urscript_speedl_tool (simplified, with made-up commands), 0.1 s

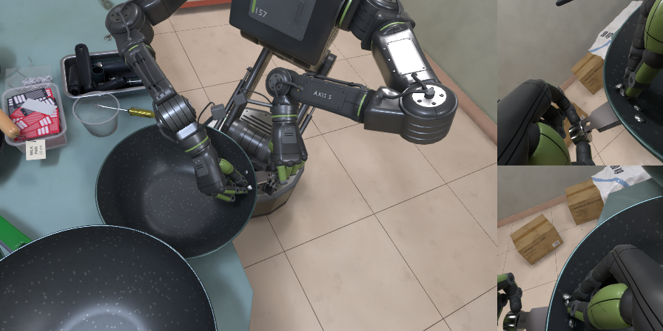R 93 659 362, 78 62 9, -3 17 -98, 0, tips 15 40 125, 16 53 126, 6 44 74, -10 40 66, -22 39 60. L 172 664 396, 4 96 -27, -17 27 95, 12, tips 17 -28 107, 17 -65 109, 6 -44 63, -10 -43 57, -22 -42 51. Camera 750, 13 83 54, 99 -16 0

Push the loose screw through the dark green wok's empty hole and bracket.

right: speedl(in_tool([0.000, 0.000, 0.000, 0.00, 0.00, 0.00]), a=5)
right: rq_move(255)
right: set_thumb([0.000, 0.011, -0.003])
right: set_index([-0.001, -0.013, -0.004])
right: set_middle([0.000, 0.000, -0.016])
right: set_ring([0.000, 0.000, -0.015])
right: set_little([0.000, -0.001, -0.011])
left: speedl(in_tool([0.000, 0.000, 0.000, 0.00, 0.00, 0.00]), a=5)
left: rq_move(255)
left: set_thumb([0.000, 0.000, 0.000])
left: set_index([0.000, 0.000, 0.000])
left: set_middle([0.000, 0.000, 0.000])
left: set_ring([0.000, 0.000, 0.000])
left: set_little([0.000, 0.000, 0.000])
